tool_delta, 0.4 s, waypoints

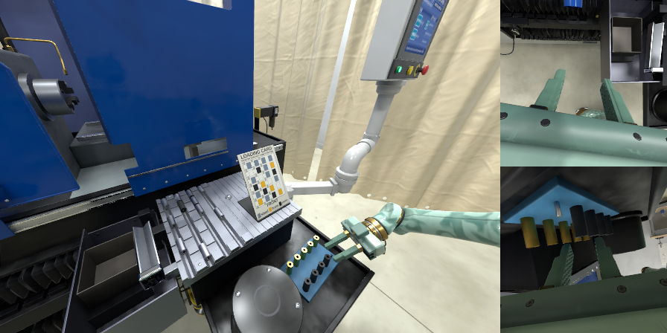R 253 472 322, -86 47 -19, 22 0 -98, 32. L -413 164 18, -20 87 46, 92 0 39, 50. Base. Head -23 29. Camera 542, 0 48 88, 100 0 0

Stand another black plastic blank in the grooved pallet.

R534500518501499500500 L500500500 B500500500
